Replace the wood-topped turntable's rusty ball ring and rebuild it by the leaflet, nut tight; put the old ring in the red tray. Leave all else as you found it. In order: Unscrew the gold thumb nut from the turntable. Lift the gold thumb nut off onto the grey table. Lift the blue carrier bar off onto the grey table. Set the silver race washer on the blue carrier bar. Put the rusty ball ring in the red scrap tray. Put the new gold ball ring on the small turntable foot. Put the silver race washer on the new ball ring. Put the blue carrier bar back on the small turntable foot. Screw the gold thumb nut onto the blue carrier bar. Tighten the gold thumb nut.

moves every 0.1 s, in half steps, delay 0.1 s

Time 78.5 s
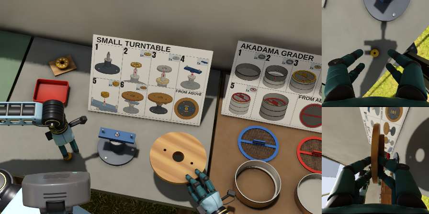C557 R560897436445489583494599509005t518489631i519510630m481510630r481489631e550908326 L456903467515599505540498408052t519534631i519466631m481466631r481534631e373849453

L542432507509538469500
L559442513509538467500
L579456516507538466500
L597468522505538466500
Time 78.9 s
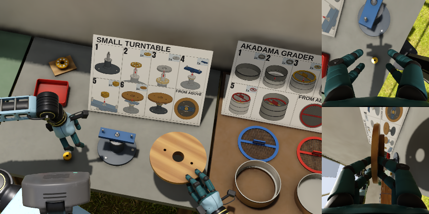C557 R560897436445489583494599509005t518489631i519510630m481510630r481489631e550908326 L464892468532595505520498402052t519534631i519466631m481466631r481534631e371847451

L612480525503538464500e557500541
L626486526501536464500e568500548
L632492529501536462500
L630496526501534464500
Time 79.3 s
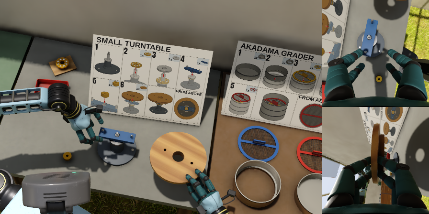C557 R560897437445489583494599509005t518489631i519510630m481510630r481489631e550908326 L479889472547588498501497400052t519534631i519466631m481466631r481534631e378847457

L605514522502528470500
L575528514502520478500
L542528507
L518518501501504492500
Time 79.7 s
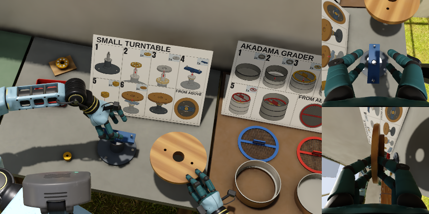C557 R560897437445489583494599509005t518489631i519510630m481510630r481489631e549908326 L498891476560579489483499401052t519534631i519466631m481466631r481534631e390849464

hold
hold
hold
L500500498
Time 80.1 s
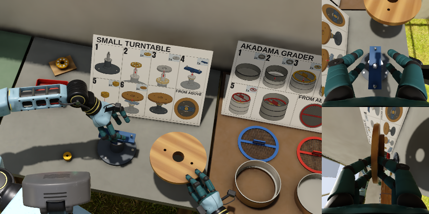C557 R560897436445489583494599509005t518489631i519510630m481510630r481489631e549908326 L500892477562578488482500402052t519534631i519466631m481466631r481534631e391851464

Ri499458466
L500510498
L500526498
L500538498
L498542498
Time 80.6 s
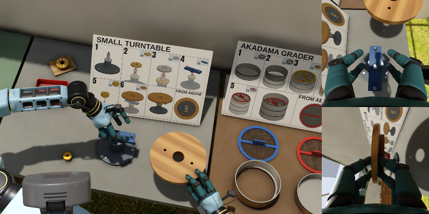C557 R560897436445489583494599509005t518489631i519510630m481510630r481489631e549908326 L500895477562578489482500402052t519534631i519466631m481466631r481534631e391851464

L498534498
hold
hold
L498502498502502500500
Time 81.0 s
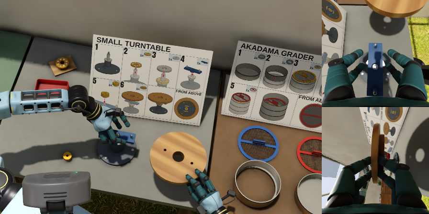C557 R560897436445489583494599509005t518489631i519510630m481510630r481489631e550908326 L500900477562578488482500402052t519534631i519466631m481466631r481534631e392854464

Lt500488500i500512500m500512500r500488500
hold
L500498500500500500500t500489500i500511500m500511500r500489500
Lt500491497i500514496m500515496r500485496
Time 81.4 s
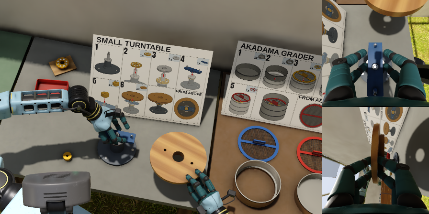C557 R560897436445489583494599509005t518489631i519510630m481510630r481489631e549908326 L500900477562578488481500402033t519524631i519475631m481475631r481525631e392854464

Lt500481492i500529487m500531486r500469486
Lt500476488i500536479m500540477r500459477
L498498498t500487494i500521489m500534483r500465483
Lt500513506i500482508m500502500r500497500
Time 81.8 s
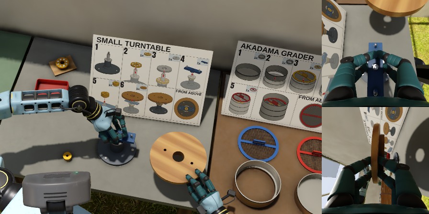C557 R560897436445489583494599509005t518489631i519510630m481510630r481489631e549908326 L500900477562578488482500402000t519508625i519498622m481478631r481523631e392854464

Lt500514506i500481508
Li500483507m500503500r500495500
Lm500505500
Lt499500500i500497501m500506499r500493499
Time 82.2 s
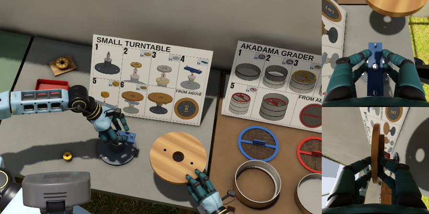C557 R560897436445489583494599509005t518489631i519510630m481510630r481489631e549908326 L500900477562578488482500402024t519521631i519481630m481476632r481524632e392854464

Lm500507499
Lt500499500m500508499r500492498
Lr500491498
L500500498m500509498
Lr500490498
Lm500510497r500489497
hold
Lm500511497r500488497
Lr500487497
Lm500512497r500487496
L500496498r500486496
L500480498m500513496
L500460498r500485496
L500444498m500514496
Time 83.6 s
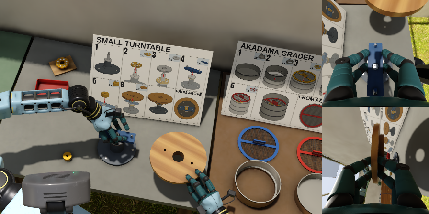C557 R560897436445489583494599509005t518489631i519510630m481510630r481489631e549908326 L500900477562578488482500402025t519520631i519479631m481477632r481524632e392854464

L498436498500498500500r500484495
L486440505500490500500m500515495r500483495
L469452512500480500500
L448470520500470500500m500516495r500482494
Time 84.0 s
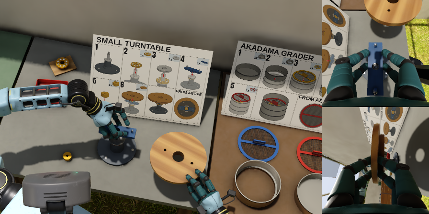C557 R560897436445489583494599509005t518489631i519510630m481510630r481489631e549908326 L500891477562578489483500401025t519520631i519479631m481477632r481524632e391851464

L434486525500460498500
L428498528500454498500m500517494r500481493
L423504530500452500500
L423506532500452500500m500518494r500481493
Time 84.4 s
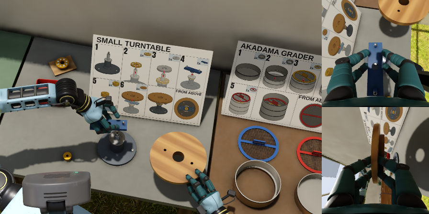C557 R560897436445489583494599509005t518489631i519510630m481510630r481489631e549908326 L491888481563577502502500400025t519520631i519479631m481477632r481523632e382849460

L423508532500450500500r500481493
L423510532500450500500m500519493r500480493
L425518532500450500500m500520493
L425536530500452502500
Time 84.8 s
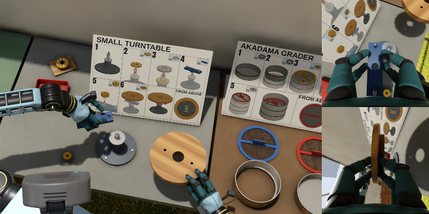C557 R560897436445489583494599509005t518489631i519510630m481510630r481489631e550908326 L479889487561577519529500404025t519520631i519479631m481476632r481523631e373849453

L430558529500454502500m500521493r500479493
L444588522500464502500m500522492
L463610515500476500500r500478492
L480620504m500523492
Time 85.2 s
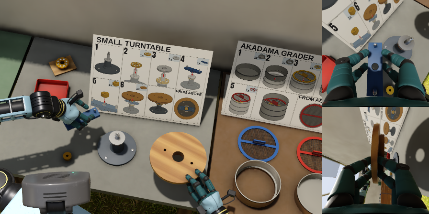C557 R560897436445489583494599509005t518489631i519510630m481510630r481489631e550908326 L468897492554578533552500415025t519520631i519479631m481476632r481523631e367850447

L492614499
L496592496m500524491r500477492
L498566496
L498538496r500476491
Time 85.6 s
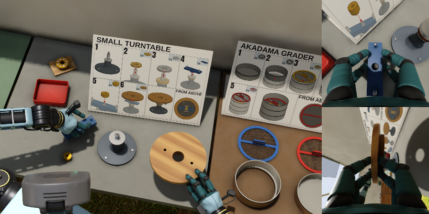C557 R560897437445490583494599508005t518489631i519510630m481510630r481489631e550908326 L465915493552578536557500418025t519520631i519479631m481476632r481523631e367853448

L498518496t500507500i500494500m500519492r500482493
Lt500514500i500487500m500511494r500491495
Li500488500m500509495r500493495
Lm500507496r500494496
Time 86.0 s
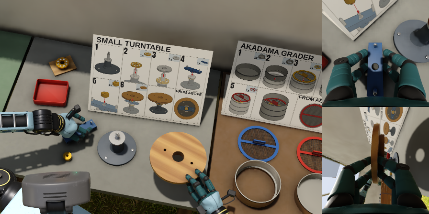C557 R560897436445489583494599509005t518489631i519510630m481510630r481489631e550908326 L465920493552577536556500417037t519527631i519474631m481476631r481523631e368854448

Lm500505497r500496497
Lm500503498r500497498
Lm500501499r500499499
Lm500499500r500500501
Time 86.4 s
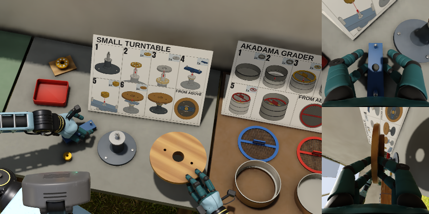C557 R560897437445489583494599509005t518489631i519510630m481510630r481489631e550908326 L465921493552578536556500417051t519534631i519467631m481476629r481525629e368854448

Lm500498501r500502501
Lm500496501r500503501
Lm500494501r500505501
Lm500493501r500507501
Lm500494501r500506501
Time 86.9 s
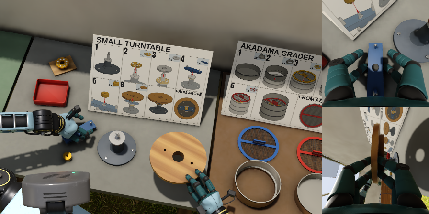C557 R560897436445489583494599509005t518489631i519510630m481510630r481489631e550908326 L465920493552578536556500417051t519534631i519467631m481472630r481528630e368854448

Lm500496501
hold
L500494498t500506500i500494500m500493500r500507500
L500472498t500509500i500490500m500491500r500510500
L500446498r500508500
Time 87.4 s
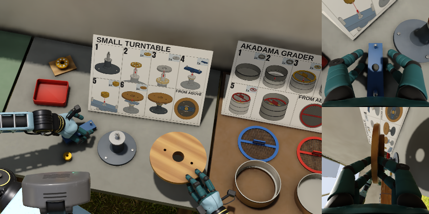C557 R560897436445489583494599509005t518489631i519510630m481510630r481489631e550908326 L465920493552578535556500417054t519536631i519465631m481465631r481535631e368854448

L500412498i500495500
L500390498
L513376493
Re498502502 L527376486e511476513
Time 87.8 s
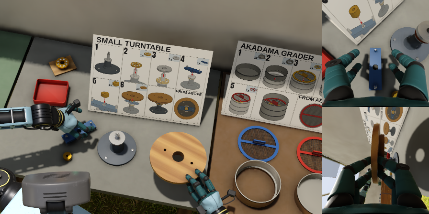C557 R560897436445489583494599509005t518489631i519510630m481510630r481489631e550908326 L465909493552578536557500417069t519543631i519458631m481458631r481542631e366852447

L556394472500500500500
L581416462
L602448452
L614472449
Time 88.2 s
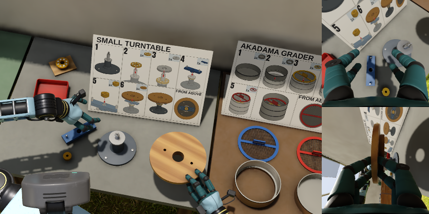C557 R560897436445489583494599509005t518489631i519510630m481510630r481489631e550908326 L471893491552578536557500418069t519543631i519457631m481458631r481542631e370849451

L621488445
L617496447e615498563
L594514455e597500546
L563528467
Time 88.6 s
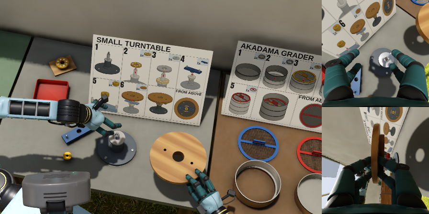C557 R560897437445489583494599509005t518489631i519510630m481510630r481489631e549908326 L491889483552578536557500418069t519543631i519457631m481458631r481543631e386849462

L534528481
hold
hold
hold
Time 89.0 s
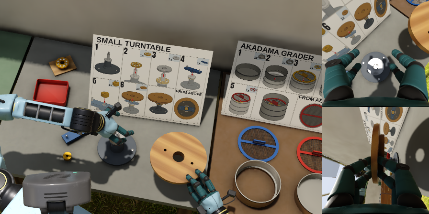C557 R560897436445489583494599509005t518489631i519510630m481510630r481489631e550908326 L500893479552578536557500418069t519543631i519457631m481458631r481543631e395849466

hold
hold
L498528500
L496554500
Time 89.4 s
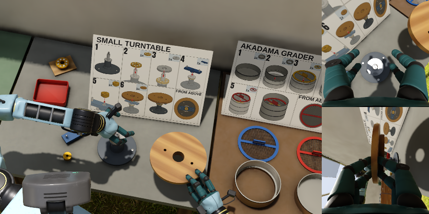C557 R560897436445489583494599509005t518489631i519510630m481510630r481489631e550908326 L500893479552578536557500418069t519543631i519457631m481458631r481543631e395849466

L496568498
L498562498
L498542498
L498524498
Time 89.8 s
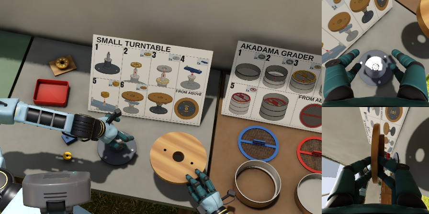C557 R560897436445489583494599509005t518489631i519510630m481510630r481489631e550908326 L500903479552578536557500418069t519543631i519457631m481458631r481543631e395853466

hold
Lt500494500i500506500m500507500r500494500
Lt500496500m500506500
Lt500484498i500525496m500525496r500475496
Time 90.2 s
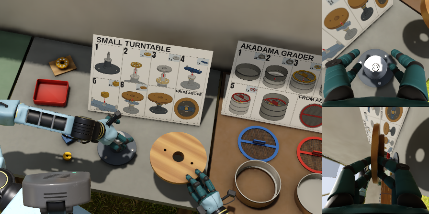C557 R560897436445489583494599509005t518489631i519510630m481510630r481489631e550908326 L500905479552578536557500418064t519540631i519460631m481461631r481540631e395854465

L498498498t500495500i500505500m500505500r500495500
Lt500495501i500502501m500499501
Lt500491499i500513498m500518497r500482497
Rt501531480i499459467m499458465r500546447 Lt500480494i500530489m500534489r500466489
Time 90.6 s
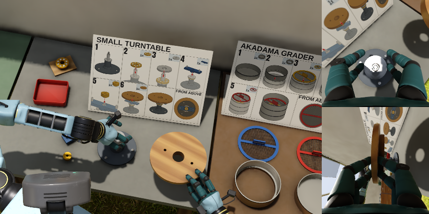C557 R560897436445489583494599509005t518489631i519510630m481510630r481489631e550908326 L500905479552578536557500418046t519532631i519470631m481466631r481534631e395854465

Lt500502500i500497500m500502500r500498500
Li500486503r500498500
hold
Lm500503500r500496500
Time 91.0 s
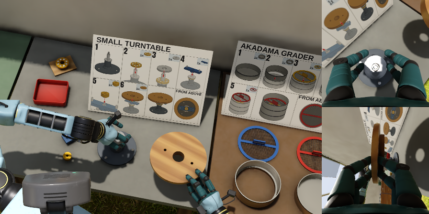C557 R560897436445489583494599509005t519489630i519510630m481510630r481489631e550908326 L500905479552578536557500418038t519529631i519475630m481466631r481534631e395854465

Lm500504500
Lr500495500
L498496498m500505500
L498484498r500494500
L498470498m500506499
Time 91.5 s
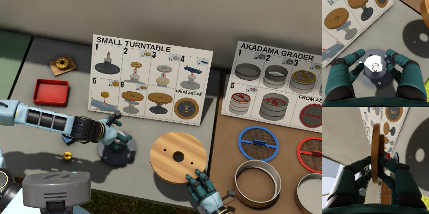C557 R560897436445489583494599509005t519489630i519510630m481510630r481489631e550908326 L500905479552578536557500418045t519531631i519470631m481466632r481533631e395854465

L498458498r500494499
L498452498m500507499r500493499
L498448498m500507499
L496448500m500508499
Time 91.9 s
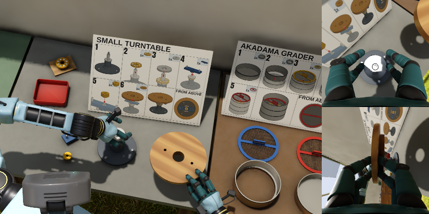C557 R560897436445489583494599509005t519489630i519510630m481510630r481489631e550908326 L499899479552578536557500418045t519531631i519470631m481467631r481533632e395852465

L479452508r500492499
L457460517
L426476528m500509499r500491499
L401492538r500491498
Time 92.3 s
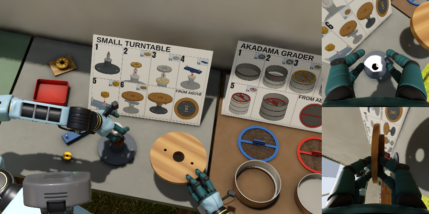C557 R560897436445489583494599509005t519489630i519510630m481510630r481489631e550908326 L497892480552578536557500418045t519531631i519470631m481467631r481533632e392850465

L384506545m500510498
L380514547r500490498
L384530547
L394550542500498502500m500510498
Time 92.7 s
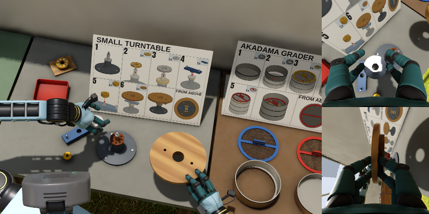C557 R560897436445489583494599509005t519489630i519510630m481510630r481489631e550908326 L478893487552577536556500417045t519531631i519469631m481467631r481533631e376850456

L419578532m500511498r500489498
L446600520
L471606508
L486598501r500488498
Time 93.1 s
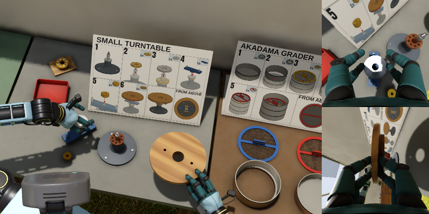C557 R560897436445489583494599509005t519489630i519510630m481510630r481489631e550908326 L466905493552578536557500418045t519531631i519469631m481467631r481533631e367851447

L494576498500500500500m500512498
L496554496
L498532496r500487498
Lt500506500i500493500m500506499r500494499
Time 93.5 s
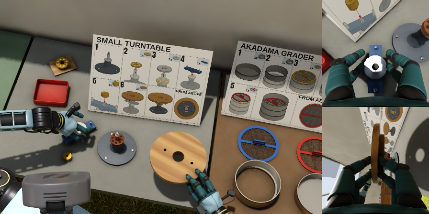C557 R560897437445489583494599509005t519489630i519510630m481510630r481489631e550908326 L465917493552578536557500418045t519531631i519469631m481467631r481533631e367853448

Lt500512500i500488500m500499500r500501500
Li500489500m500497500r500503500
Lm500496500r500504500
Lm500495500r500505500
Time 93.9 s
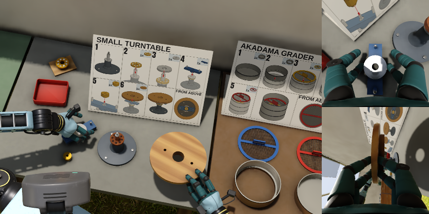C557 R560897436445489583494599509005t519489630i519510630m481510630r481489631e550908326 L465918493552578536557500418066t519542631i519459631m481465631r481535631e368854448

Lm500494500r500507500
Lm500494500r500506500
hold
hold
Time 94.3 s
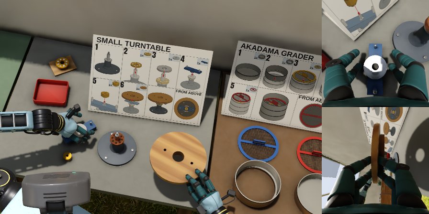C557 R560897436445489583494599509005t519489630i519510630m481510630r481489631e550908326 L465919493552578536557500418069t519543631i519458631m481458631r481542631e368854448

hold
L498474498
L498446498
L500412498
L504390496t500499500i500501500m500501500r500499500
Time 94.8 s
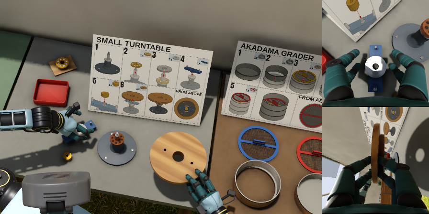C557 R560897437445489583494599509005t519489630i519510630m481510630r481489631e550908326 L465914493552578536557500418069t519543631i519458631m481458631r481542631e367853447

L517380491t500495500i500507500m500507500r500493500
Re498502504 L533382483t500499500i500501500m500501500r500499500e517478517
L561402471
L585426461t500501500m500498500
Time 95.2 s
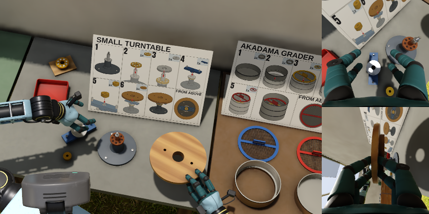C557 R560897436445489583494599509005t519489630i519510630m481510630r481489631e550908326 L467898492552578536557500418063t519540631i519461631m481461631r481539631e366850447

L604454454i500499500
L614476449
L619488447
L614498449e612498557
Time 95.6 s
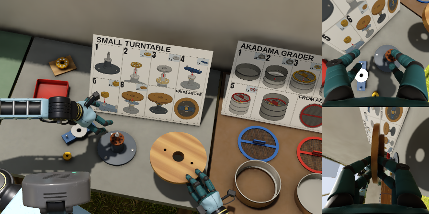C557 R560897437445489583494599509005t519489630i519510630m481510630r481489631e549908326 L484889485551578536557500418066t519541631i519459631m481459631r481541631e378848457

L590514459e591498541
L561530469e564504527
L531528482e533508511
hold
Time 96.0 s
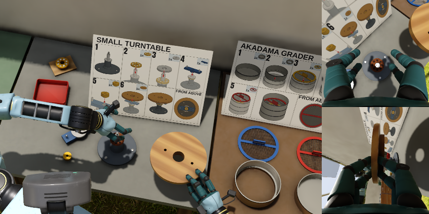C557 R560897436445489583494599509005t519489630i519510630m481510630r481489631e549908326 L498891479551578536557500418066t519541631i519459631m481459631r481541631e393848465

hold
hold
L498500498
hold
Rt499531481 L498502498
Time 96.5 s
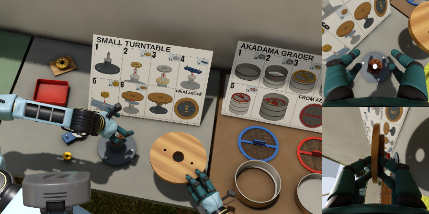C557 R560897436445489583494599509005t519489630i519510630m481510630r481489631e549908326 L499893479552578536557500418066t519541631i519459631m481459631r481541631e395849466

L498518498
L498538498
L498556498
L498566500
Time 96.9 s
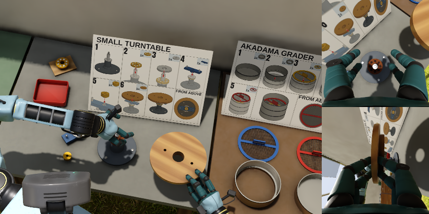C557 R560897436445489583494599509005t518489631i519510630m481510630r481489631e549908326 L499897479552578536557500418066t519541631i519459631m481459631r481541631e395850466

L498560498
L498548498
L498528498
hold
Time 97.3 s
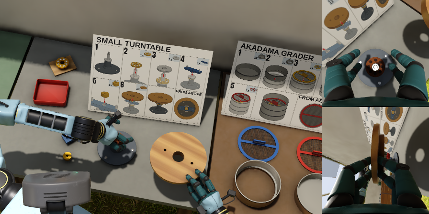C557 R560897436445489583494599509005t518489631i519510630m481510630r481489631e549908326 L500906479552578536557500418066t519541631i519459631m481459631r481541631e395854466

L498504498
Lt500494500i500506500m500506500r500494500
Lt500488500i500512500m500512500r500488500
Lt500488500i500512500m500512500r500488500
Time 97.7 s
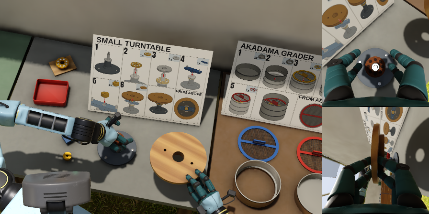C557 R560897436445489583494599509005t518489631i519510630m481510630r481489631e549908326 L499907479552578536557500418060t519538631i519462631m481462631r481538631e395855465

Lt500497499i500505499m500505499r500495499
Lt500485496i500524493m500524493r500476493
Lt500473490i500540482m500541482r500460482
Lt500469486i500544474m500549473r500451473
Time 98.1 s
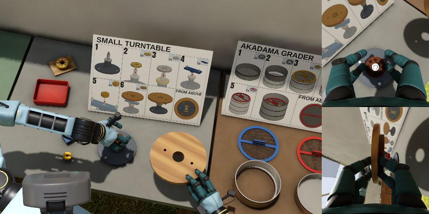C557 R560897436445489583494599509005t518489631i519510630m481510630r481489631e549908326 L499907479552578536557500418025t519522629i519481628m481471631r481529631e395855465

Lt500510504i500485505m500503500r500497500
Lt500518508i500474511m500503501r500497501
Lt500516506r500496501
Lm500505500r500494500
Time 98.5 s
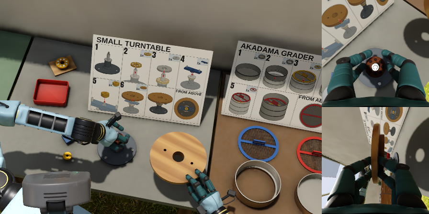C557 R560897436445489583494599509005t518489631i519510630m481510630r481489631e549908326 L499907479552578536557500418026t519524631i519481629m481470632r481531631e395855465

Lm500506500r500493500
Lm500507499r500492499
Lm500508499
Lr500491499
Lm500509498r500491498
Lm500510498r500490498
L498496498r500489498
L498482498m500511498
L498464498m500512497r500488497
